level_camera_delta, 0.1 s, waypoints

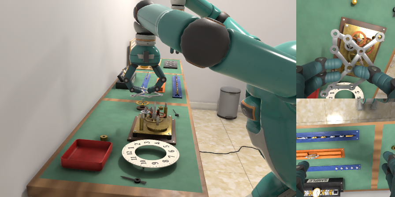R 124 143 1235, 0 100 0, -8 0 -100, 126, tips 0 -75 146, 12 74 147, -12 74 147. L -3 235 815, 1 100 0, 100 -1 9, 18, tips 0 20 130, 12 -14 130, -12 -15 130. Base. Camera 355, 1 30 96, 100 -5 0

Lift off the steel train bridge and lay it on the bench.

R499500500 L426532514501502500486t500494496i500503499m500503499 B501501500
